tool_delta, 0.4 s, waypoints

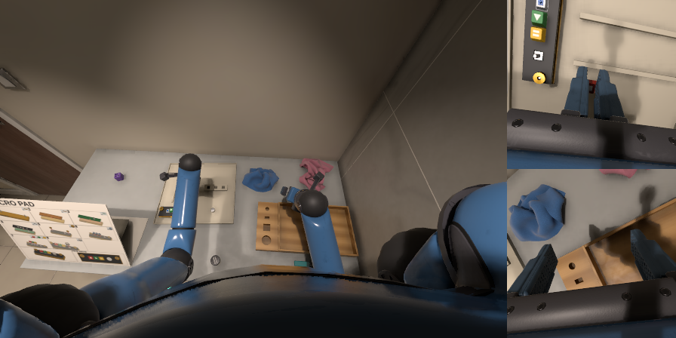R 163 678 310, 2 87 50, 92 18 -34, 94. L -294 765 375, -33 94 1, 0 -1 100, 13. Base. Camera 840, 0 84 54, 100 0 0

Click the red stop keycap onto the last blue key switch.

R500500500 L551442522500500501487 B500500500
